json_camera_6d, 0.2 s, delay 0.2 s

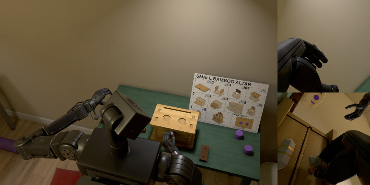R 179 239 1492, 30 -69 66, -93 -36 5, 12, tips 11 27 104, 17 52 105, 3 52 105, -11 49 103, -23 50 92. L -170 33 1508, 47 9 88, -39 91 11, 43, tips 12 -11 104, 18 -67 105, 3 -67 105, -10 -67 102, -24 -69 92. Base. Camera 1342, -6 -71 -70
{"right": {"position": [0.179, 0.239, 1.492], "rotation": [-0.204, 0.632, 0.748, -0.932, -0.359, 0.049], "gripper": 0.012, "thumb": [0.011, 0.027, 0.104], "index": [0.017, 0.052, 0.105], "middle": [0.003, 0.052, 0.105], "ring": [-0.011, 0.049, 0.103], "little": [-0.023, 0.050, 0.092]}, "left": {"position": [-0.170, 0.033, 1.508], "rotation": [0.792, 0.395, -0.465, -0.390, 0.914, 0.112], "gripper": 0.043, "thumb": [0.012, -0.011, 0.104], "index": [0.018, -0.067, 0.105], "middle": [0.003, -0.067, 0.105], "ring": [-0.010, -0.067, 0.102], "little": [-0.024, -0.069, 0.092]}, "base": [0.000, 0.000, 0.000]}

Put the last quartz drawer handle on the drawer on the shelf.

{"right": {"position": [0.179, 0.240, 1.492], "rotation": [-0.871, 0.086, 0.485, -0.388, -0.724, -0.570], "gripper": 0.000, "thumb": [0.015, 0.057, 0.090], "index": [0.017, 0.038, 0.099], "middle": [0.004, 0.042, 0.100], "ring": [-0.010, 0.046, 0.101], "little": [-0.023, 0.050, 0.092]}, "left": {"position": [-0.171, 0.033, 1.508], "rotation": [0.792, 0.396, -0.464, -0.390, 0.914, 0.113], "gripper": 0.043, "thumb": [0.013, -0.011, 0.104], "index": [0.018, -0.067, 0.105], "middle": [0.003, -0.067, 0.105], "ring": [-0.010, -0.067, 0.102], "little": [-0.024, -0.069, 0.092]}, "base": [0.000, 0.000, 0.000]}
